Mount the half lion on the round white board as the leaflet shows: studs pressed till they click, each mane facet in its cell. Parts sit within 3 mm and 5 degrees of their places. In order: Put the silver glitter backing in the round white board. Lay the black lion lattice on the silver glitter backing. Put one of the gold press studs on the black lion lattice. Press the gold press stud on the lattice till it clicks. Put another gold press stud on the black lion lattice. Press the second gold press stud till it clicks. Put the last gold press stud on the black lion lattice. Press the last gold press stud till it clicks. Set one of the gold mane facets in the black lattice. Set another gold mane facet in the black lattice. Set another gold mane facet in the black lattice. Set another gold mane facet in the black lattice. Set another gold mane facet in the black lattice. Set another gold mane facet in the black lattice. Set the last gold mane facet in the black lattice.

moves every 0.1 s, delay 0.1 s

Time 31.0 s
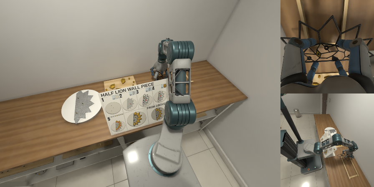C552 R537662426500600500446500416091t500442657i553500657m500552657r443500657e541565361

R447497483i497496500m497498500r510496499
R446498484i497496500m497498500r510496499
R446499484i497496500m497498500r510496499
R446499483i497496500m497498500r509496499
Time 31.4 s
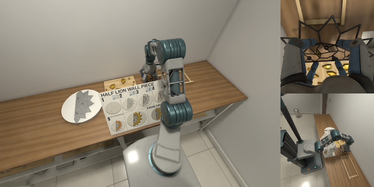C552 R517661420500600500446500416091t500442657i553500657m500552657r443500657e530561357

R446499483i497496500m497498500r509496499
R446499483i497496499m497498499r509496499
R446499484i497496499m497498499r510496499
R446499483i497496499m497498499r510496499
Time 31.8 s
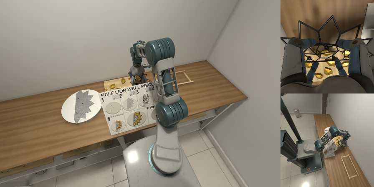C552 R492661411500600500446500416091t500442657i553500657m500552657r443500657e518560354

R446499483i497496500m497498500r509496499
R446499482i497496500m497498500r509496499
R446499482i497496500m497498500r509496499
R447500481i497496500m497498500r509496499
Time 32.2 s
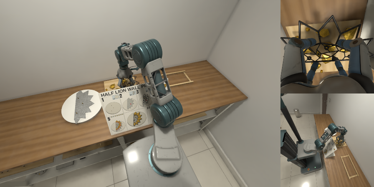C552 R472661405500600500446500416091t500442657i553500657m500552657r443500657e505561352

R447500480i497496500m497498500r509497499
R447500480i497496500m497498500r509497499
R448501479i497496500m497498500r509497499
R449501478i497496500m497498500r509497499
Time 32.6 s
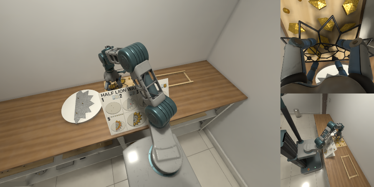C552 R447661396500600500446500416091t500442657i553500657m500552657r443500657e492564349

R449501477500500501500i497496500m497498500r509497499
R448501476i497496500m497498500r509497499
R449501476i497496500m497498500r509497499
R449502475i497496500m497498500r509497499
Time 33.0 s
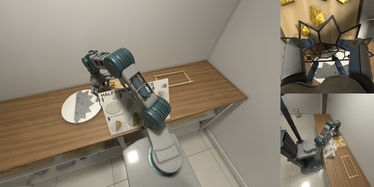C552 R425661386500600500446500416091t500442657i553500657m500552657r443500657e478568345

R450502474i497496500m497498500r509497499
R450502474i497496499m497498499r509497499
R450502474i497496499m497498499r509496499
R453502476i497496499m497498499r509496499
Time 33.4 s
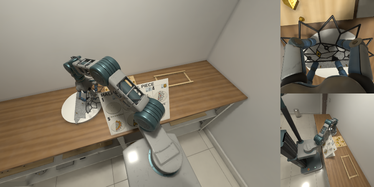C552 R404662375500600499446500416091t500442657i553500658m500552657r443500657e463575340

R458502478i497496500m497498500r509496499
R468503484i497496500m497498500r509496499
R481507490i497496500m497498500r509496499
R491508496i497496500m497498500r509497499
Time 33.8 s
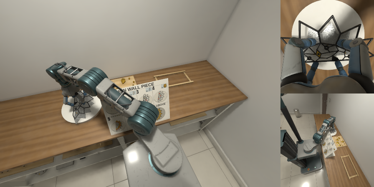C552 R388663367500600499446500416091t500442657i553500657m500552657r443500657e450584334

R497506499i497496500m497498500r509497499
R499505501i497496500m497498500r509497499
R501504501i497496500m497498500r509497499
R501502500i497496500m497498500r509497499
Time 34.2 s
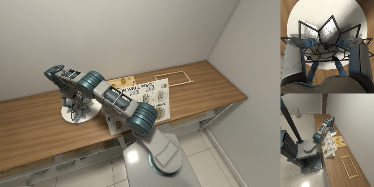C552 R384666365500600500446500416091t500442657i553500657m500552657r443500657e448587334

R500501500i497496500m497498500r509497499
R500501500i497496500m497498500r509497499
Ri497496500m497498500r509497499
Ri497496500m497498500r509497499
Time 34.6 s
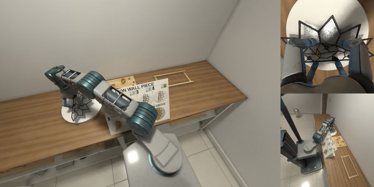C552 R384667365500600500446500416091t500442657i553500658m500552657r443500657e448587334

Ri497496499m497498500r509497499
Ri497496499m497498500r509497499
Ri497496499m497498500r509497499
Ri497496500m497498500r509497499
R500501500i497496500m497498500r509497499
R500505500i497496500m497498500r509497499
R500509500i497496500m497498500r509497499
